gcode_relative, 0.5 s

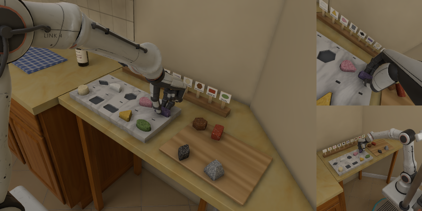R 692 22 50, 0 0 -100, 100 -8 0, 20, tips 22 45 177, 34 85 178, 9 86 178, -14 60 80, -31 60 72. Base. Camera 56 -392 604, 67 46 -58, 59 -81 4

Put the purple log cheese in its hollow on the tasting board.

G91 G1 X-0.4 Y-0.1 Z-4.1 A0.0 B0.0 C0.0 S33.3
M100 (thumb) -0.5 -8.3 0.6
M100 (index) 0.2 9.6 0.7
M100 (middle) -0.2 7.3 0.6
M100 (ring) 0.2 -2.8 3.1
M100 (little) -0.5 -1.0 2.1
